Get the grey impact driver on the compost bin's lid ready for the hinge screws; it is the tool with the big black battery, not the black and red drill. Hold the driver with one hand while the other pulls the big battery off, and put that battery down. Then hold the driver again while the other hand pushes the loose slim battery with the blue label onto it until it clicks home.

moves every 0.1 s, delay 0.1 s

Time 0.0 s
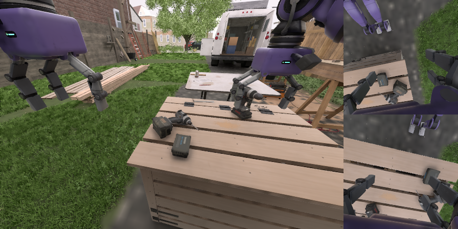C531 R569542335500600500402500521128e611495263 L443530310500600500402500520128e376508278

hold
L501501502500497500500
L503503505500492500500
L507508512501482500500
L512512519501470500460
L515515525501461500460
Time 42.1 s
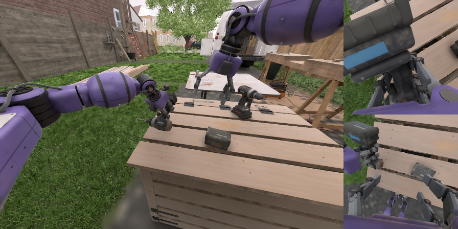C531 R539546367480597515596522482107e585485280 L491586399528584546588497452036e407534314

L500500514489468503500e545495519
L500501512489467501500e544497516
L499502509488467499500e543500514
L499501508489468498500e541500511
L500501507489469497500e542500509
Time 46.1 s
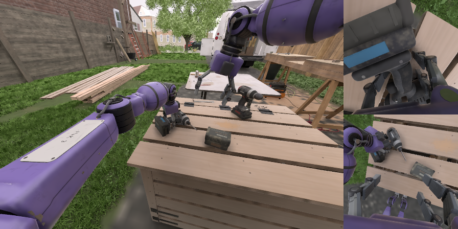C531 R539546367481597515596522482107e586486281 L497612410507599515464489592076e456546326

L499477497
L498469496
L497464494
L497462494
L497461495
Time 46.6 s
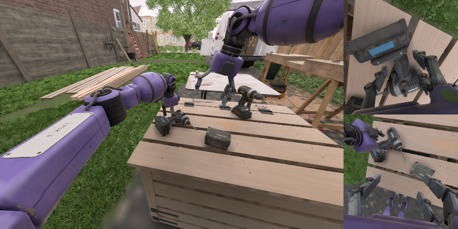C531 R539546367481597515596522482107e586486281 L496598408507599515464488592076e450540327

L498468495
L498478496
L500489498
L500495500
L500499500
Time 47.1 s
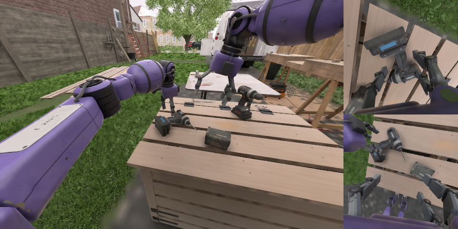C531 R539546367481597515596522482107e586486281 L496585406507599515464488592076e446533326

hold
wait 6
L500501501
hold
L500501501
hold
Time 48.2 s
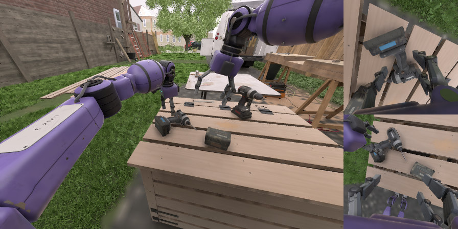C531 R539546367481597515596522482107e586486281 L496585407507599515464489592077e447533326

hold
hold
hold
hold
hold
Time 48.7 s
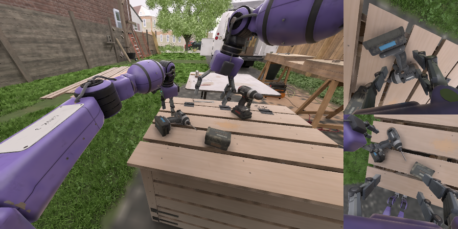C531 R539546367481597515596522482107e586486281 L496585407507599515464489592077e447533326

hold
hold
hold
hold
hold
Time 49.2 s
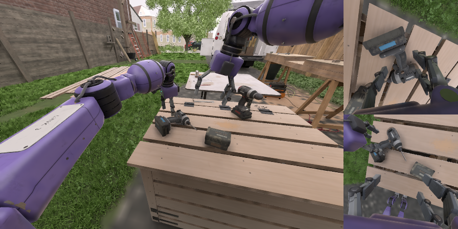C531 R539546367481597515596522482107e586486281 L496585407507599515464489592077e447533326

done
